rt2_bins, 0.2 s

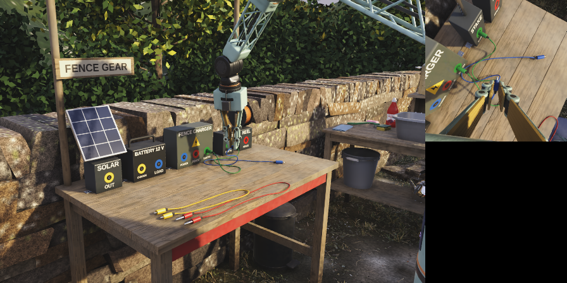R 955 -239 112, 6 -17 -98, -93 -36 1, 14. Base. Camera -50 941 514, 67 -70 -25, -72 -69 1

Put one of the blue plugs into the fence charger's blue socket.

0 135 152 127 128 128 178 255 128 128 128
